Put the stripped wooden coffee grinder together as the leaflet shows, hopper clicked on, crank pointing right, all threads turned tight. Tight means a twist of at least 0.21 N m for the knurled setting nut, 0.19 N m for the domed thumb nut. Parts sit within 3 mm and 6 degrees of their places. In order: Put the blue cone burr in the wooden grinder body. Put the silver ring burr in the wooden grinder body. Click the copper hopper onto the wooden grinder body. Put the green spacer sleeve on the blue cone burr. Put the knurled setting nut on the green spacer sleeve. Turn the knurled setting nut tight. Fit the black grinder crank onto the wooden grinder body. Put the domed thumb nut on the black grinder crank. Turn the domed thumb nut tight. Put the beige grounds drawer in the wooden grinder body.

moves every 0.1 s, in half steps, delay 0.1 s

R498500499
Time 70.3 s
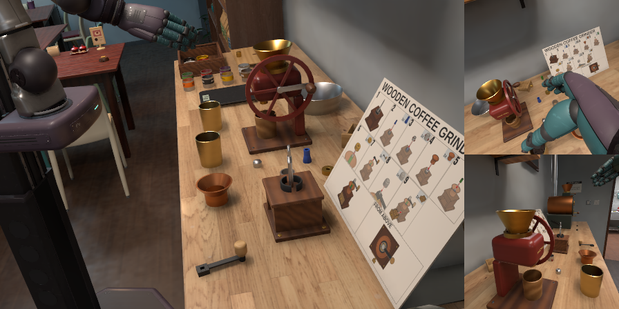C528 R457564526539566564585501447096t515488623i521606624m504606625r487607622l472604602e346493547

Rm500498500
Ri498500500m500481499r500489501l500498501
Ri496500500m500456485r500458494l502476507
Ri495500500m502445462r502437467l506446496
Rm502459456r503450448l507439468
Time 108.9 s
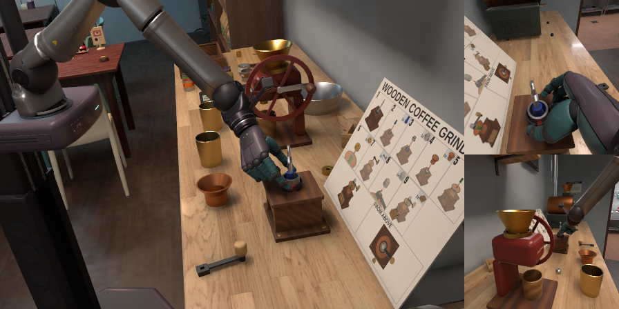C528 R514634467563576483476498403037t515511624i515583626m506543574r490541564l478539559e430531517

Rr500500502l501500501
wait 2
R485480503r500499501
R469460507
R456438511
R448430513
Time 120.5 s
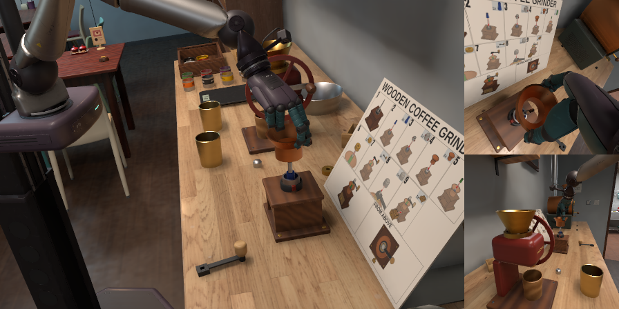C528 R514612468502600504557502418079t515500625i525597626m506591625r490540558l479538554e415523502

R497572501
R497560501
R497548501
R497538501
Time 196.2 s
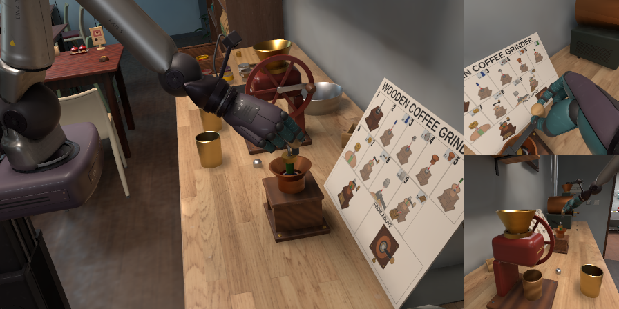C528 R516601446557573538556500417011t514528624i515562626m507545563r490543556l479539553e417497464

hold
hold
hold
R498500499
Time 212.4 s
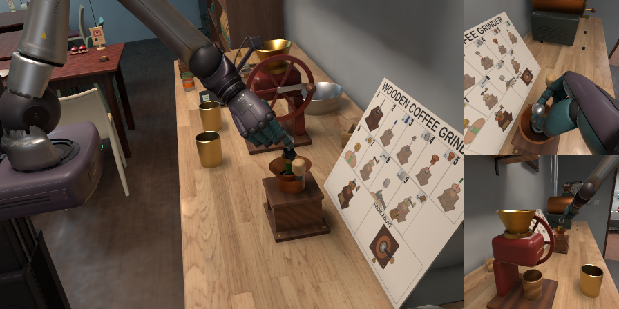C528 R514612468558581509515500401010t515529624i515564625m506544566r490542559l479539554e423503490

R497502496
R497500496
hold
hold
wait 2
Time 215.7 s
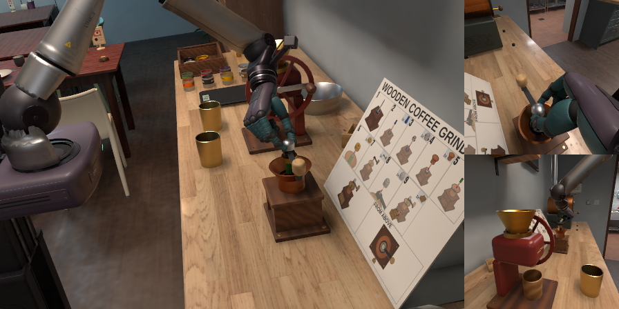C528 R514614468543581460432500427010t515529624i515563625m506544566r490542559l479539554e442519499

R502500501502544501500e548538482
R502500501502544501500e548536473
R500500500500532500500
hold
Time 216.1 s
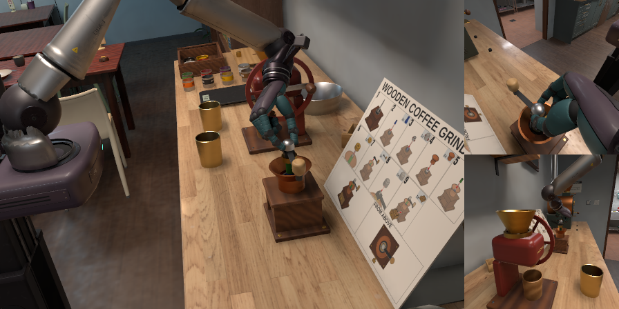C528 R514614468532581451416500446010t515529624i515563625m506544566r490542559l479539554e450525496

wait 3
Rt500503499i500498499
Rt499500500i500499500
Rt500498500i500502500
Rt500496500i500504500
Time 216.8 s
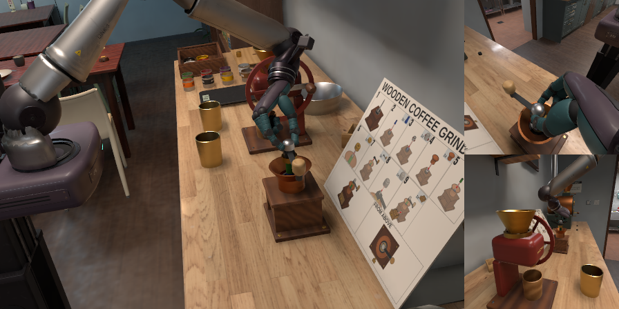C528 R514614468529581449413500450011t515528624i515563625m506544566r490542559l479539554e450526495

Ri500504500
Ri500503500m500500501r500500501l500500501
Ri500502500m500501503r500499503l500500502
Ri500502500m500501504r500498503
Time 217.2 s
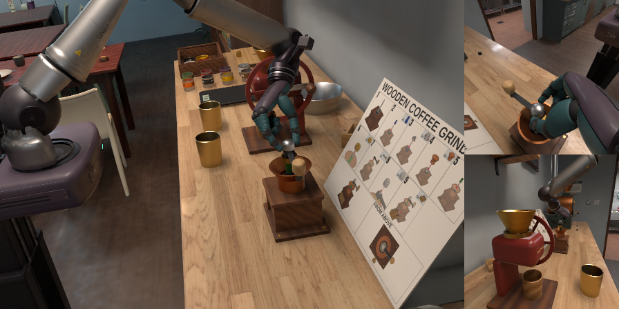C528 R514614469529581449413500450017t515524624i515568625m506544566r490542560l479538554e450526495

Rm500501504r500498503l500501503
Rm500500502r500499503l500501503
Rm500500502r500501503
Rm500500502r500500502l500500502
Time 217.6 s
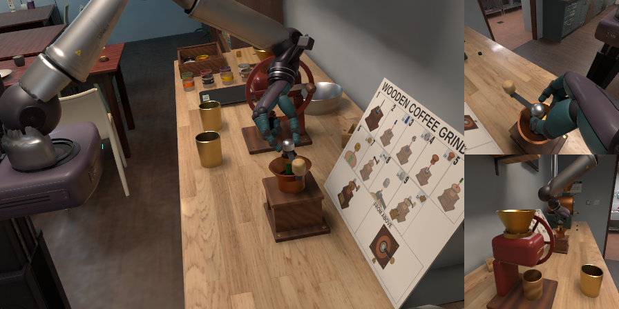C528 R514614469529581449413500450018t515524624i516570625m506545570r490539564l479539557e450526495

Rr500500502
Rm500500502r500500501
R496498498
R486498509m500499501e498496490
R474498520m500499501e497488485
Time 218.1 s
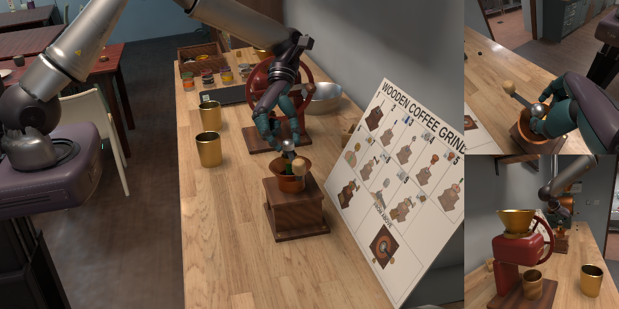C528 R514614469529581449413500450018t515524624i516570625m506544573r490540566l478539559e450525495

R461498518502498501500
R457498505500494500500
R474500489500492500500
R500500478500492500500
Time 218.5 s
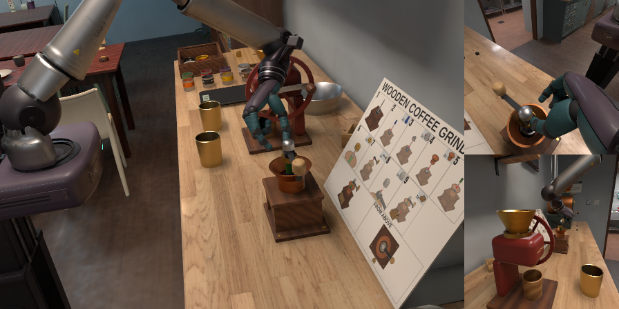C528 R508614471531581450415500448018t515524624i516570625m506544574r490540566l478539559e447521493

R522500462500492500500
R530500450500492500500
R527498444500492500500
R523498447500492500500t507503500
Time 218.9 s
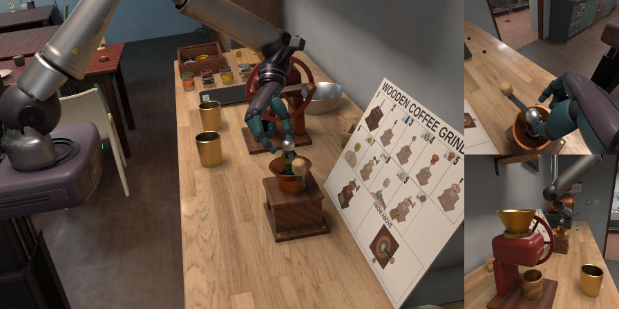C528 R512614466533581452418500443024t510517624i516570625m506544574r490540566l478539559e448521491

R540500480500494500500t508508500
R554498522500492500500t505508500
R541500542500492500500t501503500
R509500539500492500500t498500500
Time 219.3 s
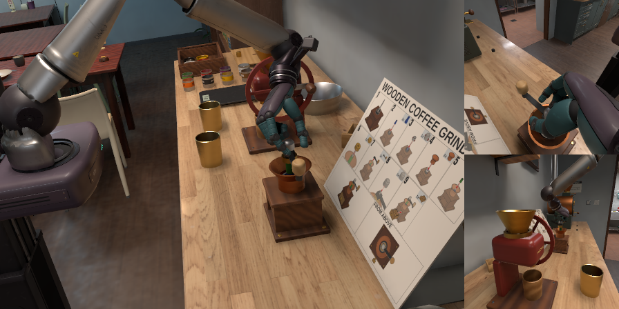C528 R520614466535581453420500440016t518525624i516570625m506544574r490540566l478539559e452525491

R477498535501492498500t498499500
R461498540501490498500
R462498548501490498500t499499500i499498500
R466498543500490500500i499495500
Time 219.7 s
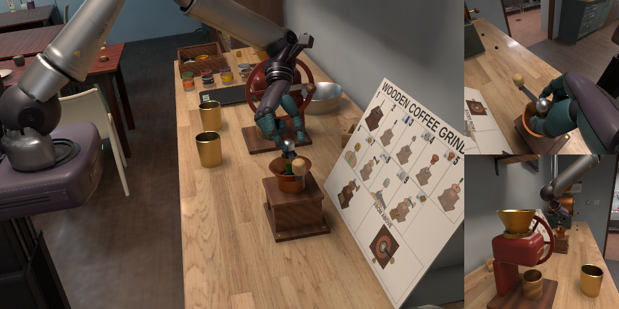C528 R515614472538581455423500436020t516524624i515575626m506544574r490540566l478539559e449522493

R456498506500492500500i499492499e469472507
R440500464500492500500i500496499
R456498450500492500500i500499500
R487498455500492500500i500501500
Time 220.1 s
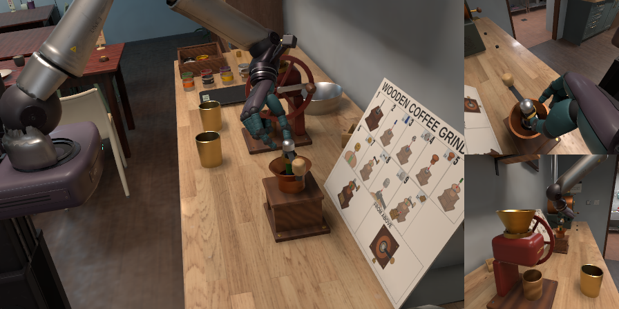C528 R508614470540581457427500432017t515524624i515568625m507544574r490540566l478539559e443517493

R523500460500492500500
R538500457500492500500
R537500451500492500500
R532502451500494500500t506502500
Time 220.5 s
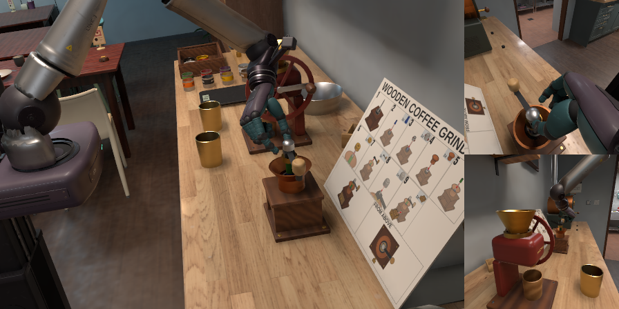C528 R513614466542581459431500428024t510518625i515569625m507544574r490540566l478539559e444517490

R541500490500494500500t507507500
R549498532500492500500t505508499
R533498549500490500500t501503500
R502500539500490500500t499500500
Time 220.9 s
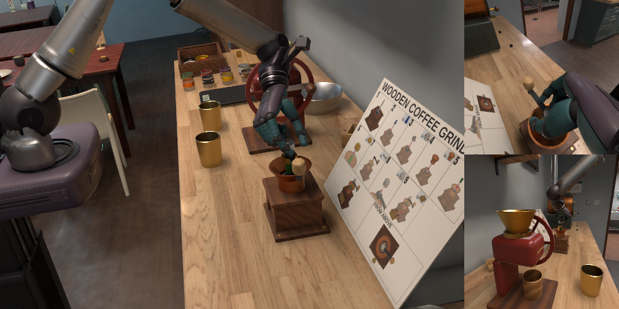C528 R520614467544581461434500425016t517525624i515569625m507544574r490540566l478539559e447520491

R468500531500492500500t498499500
R451498533501492498500
R452498540500492500500
R463498541500492500500
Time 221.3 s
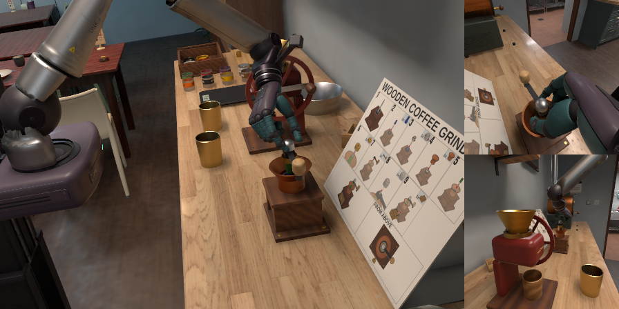C528 R514614472546581463437500422020t515524624i515575626m506544574r490540566l478539559e443517492

R481498528500494500500i500493499
R490500511i500497500
Ri500499500
Ri500501500
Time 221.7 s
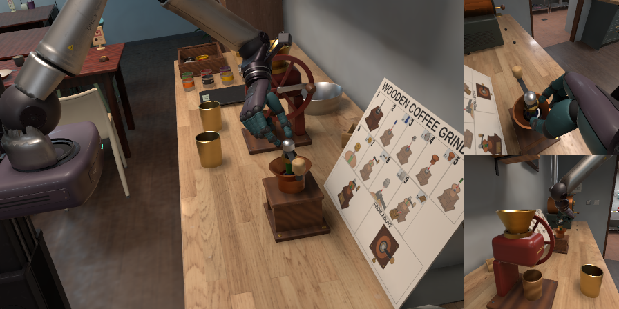C528 R512614476547581464440500420017t515524624i515569625m507544574r490540566l478539559e442516493

hold
hold
R475498466500498500500e481482493
R457498439500494500500e469468482
R466498435500492500500
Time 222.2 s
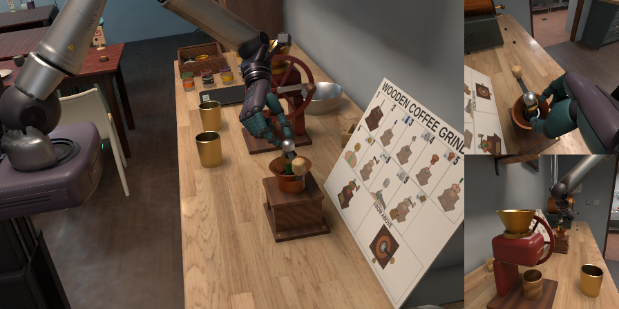C528 R511614475547581464440500420018t515524624i515570625m507544574r490540566l478539559e441516493

R497498453500492500500
R529500466500492500500
R545500465500492500500
R545500461500492500500
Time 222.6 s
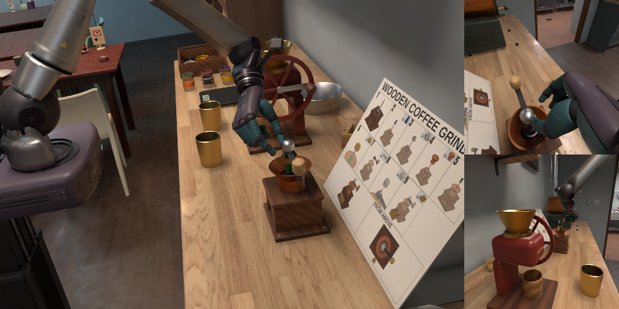C528 R510614467549581467444500417018t511524624i515570625m506544574r490540566l478539559e439512490

R541502460500492500500t506502501
R540502496500492500500t507506500
R541498542500492500500t504507500
R521498554500492500500t501502500
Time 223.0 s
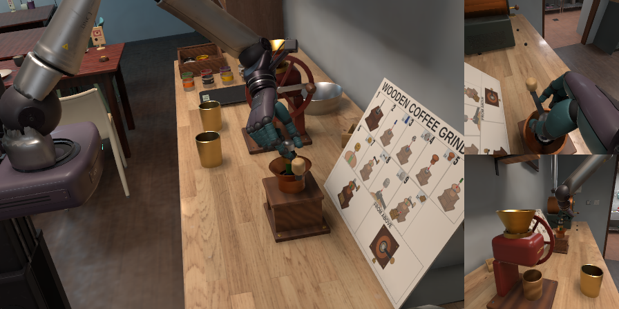C528 R518614463550581470449500414019t516523625i515570625m506544574r490540566l478539559e442515489

R493498539500492500500t499500500
R462498525501492498500t498499500
R445498523501492498500
R446500530500492500500
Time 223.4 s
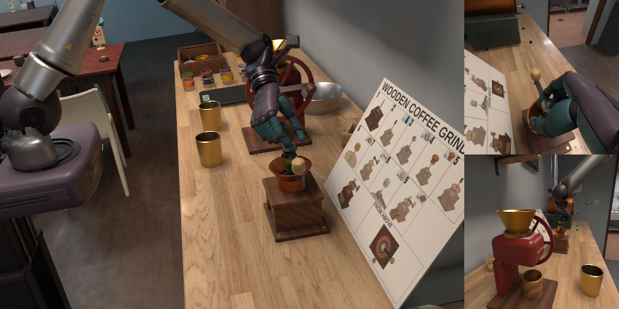C528 R517614470552581472452500412020t516524625i515574626m506544574r490540566l478539559e440513490

R455500526500490500500i500494500
R459500488500490500500i500493500
R460500443500492500500i500497500e469472482
R477498436500492500500i500500499
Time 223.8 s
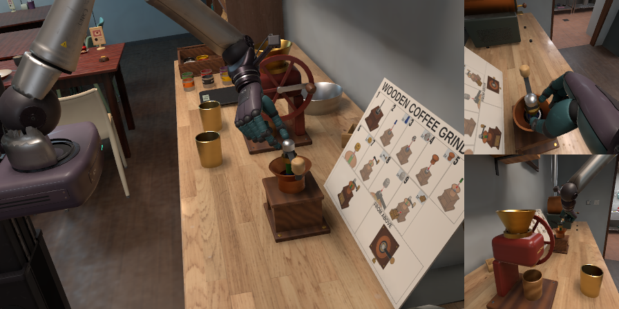C528 R510614472553581475458500409017t515524625i515569626m507544574r490540566l478539559e435510490

R504498457502492501500i500501500
R534498475500492500500
R551498475500492500500i500501500
R552500471500492500500
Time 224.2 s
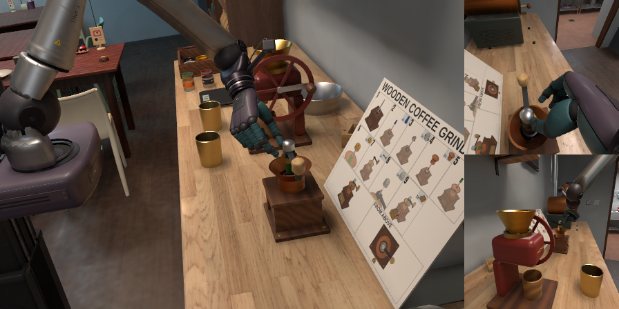C528 R510614466554581478462500407020t511522624i515570626m506544574r490540566l478539559e435509488

R546500472500492500500t507504500
R537500506500494500500t507507499
R530498550501492498500t504508499
R511498557501492498500t501502500
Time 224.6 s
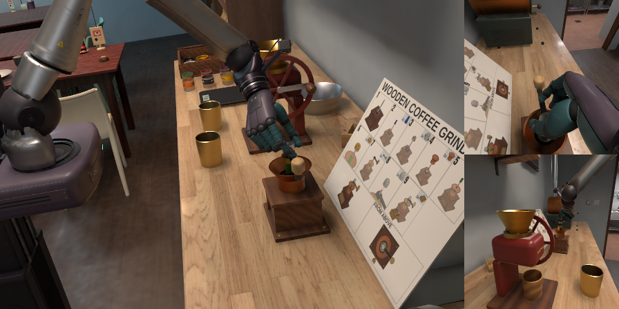C528 R519614464555581480466500406018t516524624i515570625m506544574r490540566l478539559e438511488

R485500537500490500500t499500500
R459498517500492500500t498498500
R442498512500492500500
R441500519500492500500i499497500
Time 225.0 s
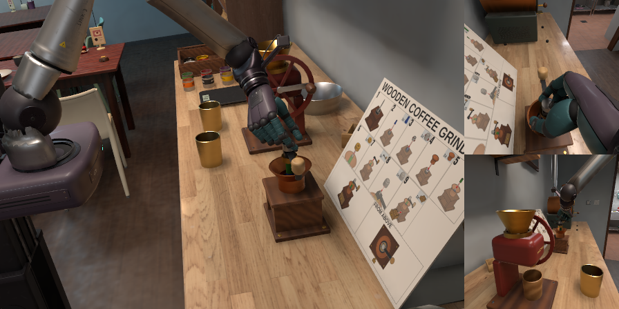C528 R517614470556581483471500404019t516524624i516573626m506544574r490540566l478539559e435509489

R450498519500490500500
R461500480500490500500i500493499
R469500439500492500500i500498499
R477500432
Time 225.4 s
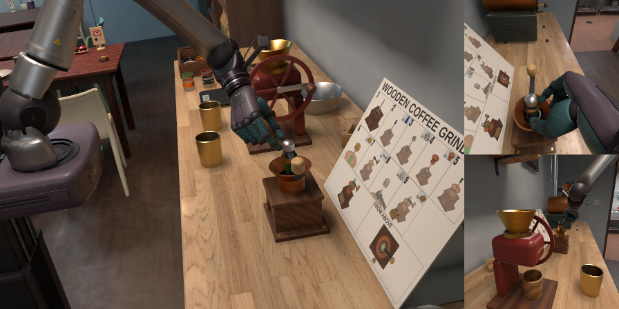C528 R509614471557581486476500403018t515524624i515569625m506544574r490540566l478539559e431506487

Ri500501500e489490492
hold
hold
hold
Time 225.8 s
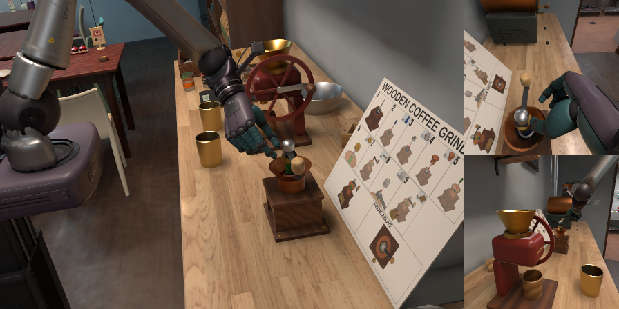C528 R507614464557581487478500402018t515524624i515569625m506544574r490540566l478539559e429505486

hold
R511498497500496500500
R526498498500494500500
R544500494500492500500
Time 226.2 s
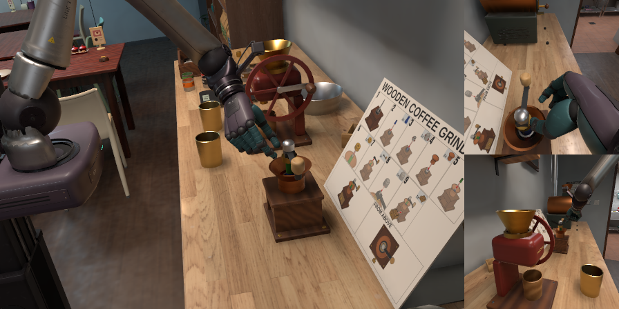C528 R508614464557581487479500402018t515524624i515569625m506544574r490540566l478539559e430505486

R555500490501492498500
R556500484501492498500
R552502482500492500500t507503501
R537502515500492500500t508507500
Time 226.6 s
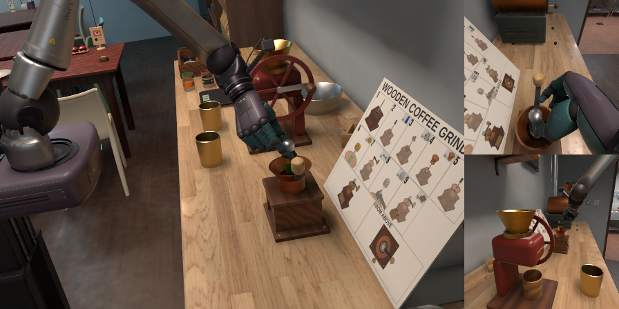C528 R516614464558581491484500401024t511517624i515569625m506544574r490540566l478539559e433507485

R520500553500492500500t505508500
R496498559500492500500t501503500
R477498535500492500500t498500500
R456498511500492500500
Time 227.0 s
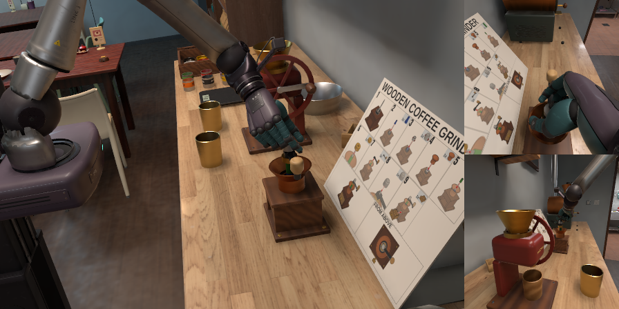C528 R519615471558581493488500401016t517525625i515569625m506544574r490540566l478539559e434508487

R441498501501492498500
R438500506500492500500t499499500
R447498506500490500500i499494499
R465498473500490500500i500493499
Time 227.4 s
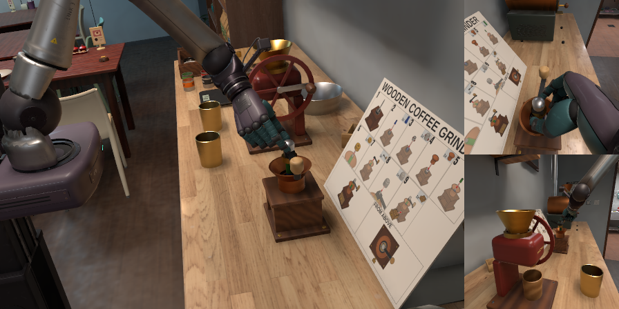C528 R511614472558581496493500400019t515524624i515573625m506544574r490540566l478539559e428504486

R483500433500492500500i500498500
R503500434500492500500
R519500463500492500500i500501500
R540500489500492500500e516510504
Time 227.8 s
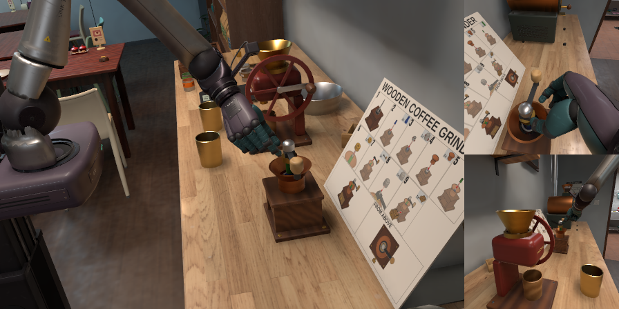C528 R509614464559581499498500400018t515524625i515569625m506544574r490540566l478539559e427503483

R555500499500492500500
R559500495501492498500t504500500
R555502495501492498500t508502500
R534502522500494500500t508507500
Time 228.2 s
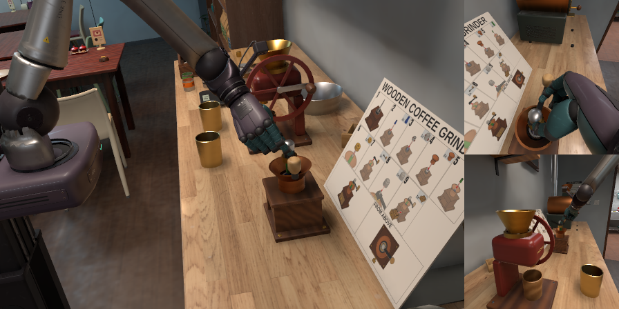C528 R516614465559581502504500400024t511517625i515570625m506544574r490540566l478539559e430505484

R508498558500492500500t505507499
R486496558500492500500t501503500
R471498530500492500500t498500500
R454500501500492500500
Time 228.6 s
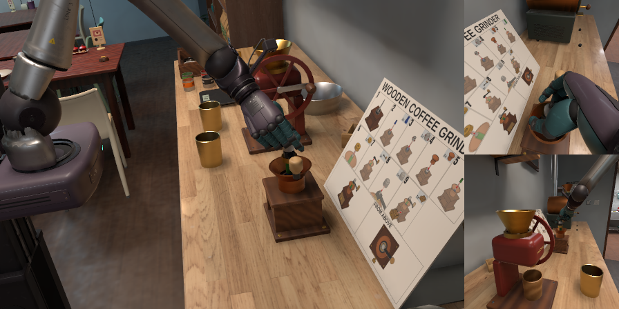C528 R518614472558581505508500400017t517525624i515570625m506544574r490540566l478539559e430505485

R442500490500490500500
R436500493500490500500i499497500
R444498503500492500500i499494499
R465498507i500493499
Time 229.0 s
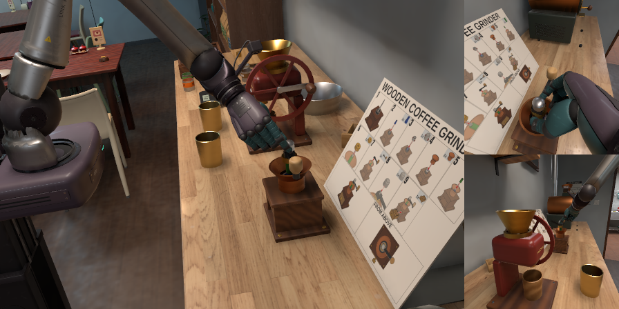C528 R510615471558581508514500401019t515524624i515573626m506544574r490540566l478539559e424502484

R484500501500498500500i500497500
Ri500500501
Ri500501500
hold
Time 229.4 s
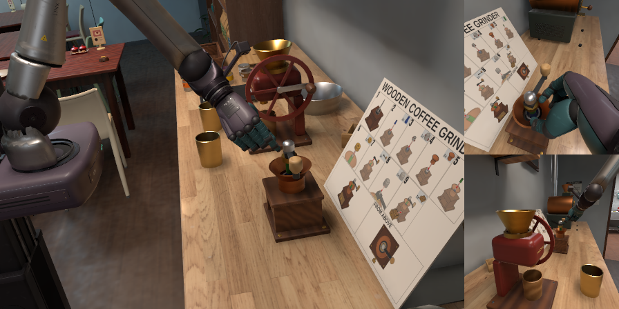C528 R507615472558581509515500401017t515524624i515569626m507544574r490540566l478539559e423501484

hold
R503498459
R510498429
R518498435
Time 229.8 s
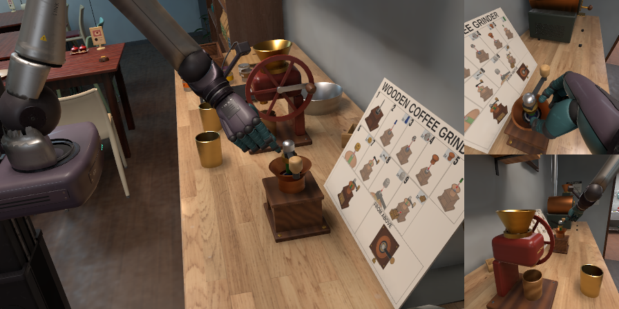C528 R508614467558581509515500401018t515524624i515570625m506544574r490540566l478539559e423501483

R527498469
R541498499
R553498507
R557500503
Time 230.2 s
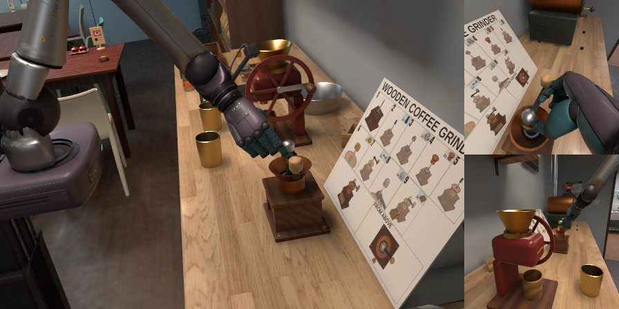C528 R513614464558581509515500401021t509521624i515570625m506544574r490540566l478539559e426502482

R554502501t508503500
R531502527t508508500
R502500560t505508499
R481498558t501503500
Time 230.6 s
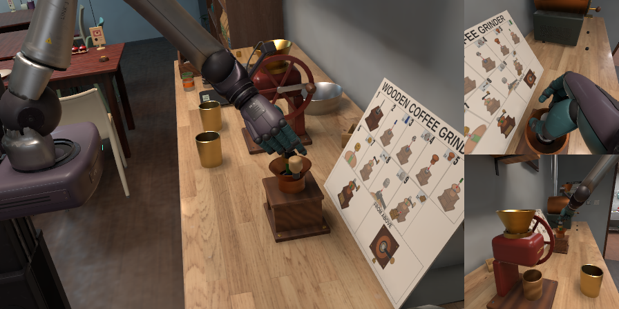C528 R520614468558581509515500401017t517524624i515570625m506544574r490540566l478539559e430505483

R467498528t498500500
R454500498
R443500488t498499500e470484502
R437500492
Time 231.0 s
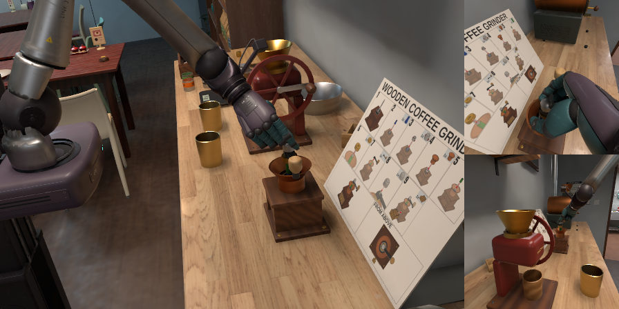C528 R514615471558581509515500401020t515525624i516575626m506544574r490540566l478539559e427503484

R445498496i499493499
R472498467i500492499
R497502433i500498500
R515500440
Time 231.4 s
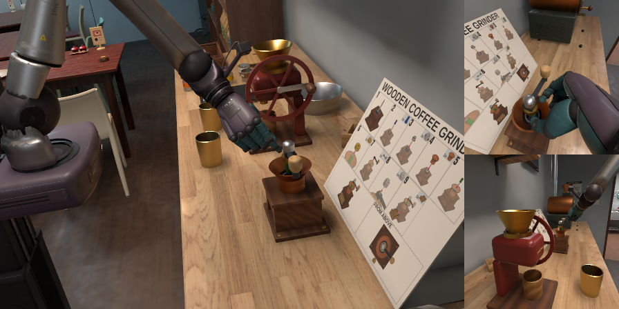C528 R508614467558581509515500401017t515524624i515568625m507544574r490540566l478539559e424501483

R526500468i500501500
R539498498i500501500
R553498507
R556500505
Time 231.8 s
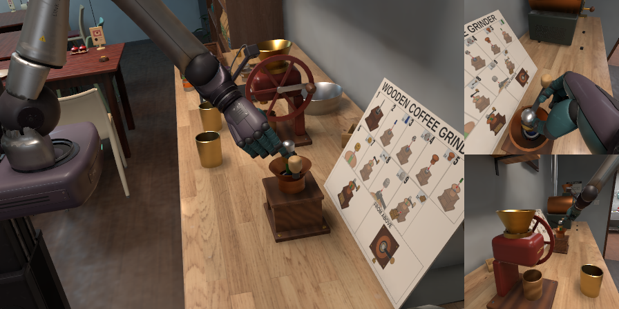C528 R513614464558581509515500401020t508521624i515570625m507544574r490540566l478539559e426502482

R555502504t508502501
R533504528t509507500
R503498558t506508500
R480498555t501503500
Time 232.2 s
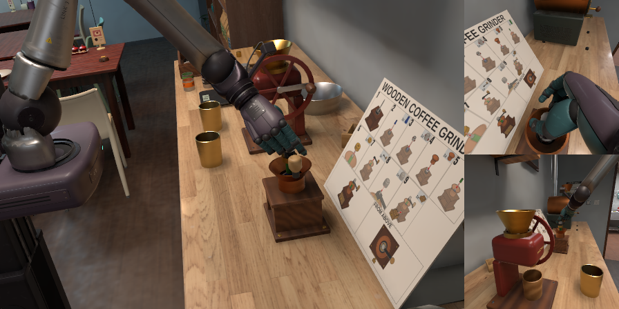C528 R520615468558581509515500401018t517524624i515570625m506544574r490540566l478539559e430505484

R466498527t498500500
R454498498
R445498489
R438500493i499496500
